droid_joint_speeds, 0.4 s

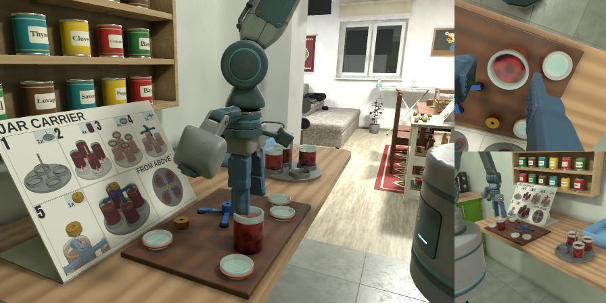R joints -18 36 115 -1 28 27, 495 148 112, 0 0 -100, 14 99 0, 65. Torso joints 344. Base. Camera 346 700 361, 29 -92 -25, -95 -30 0

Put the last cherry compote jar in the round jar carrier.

[0.00, 0.15, 0.00, 0.00, -0.14, 0.00, 0.27, 0.000, 0.000, 0.000, 0.000]
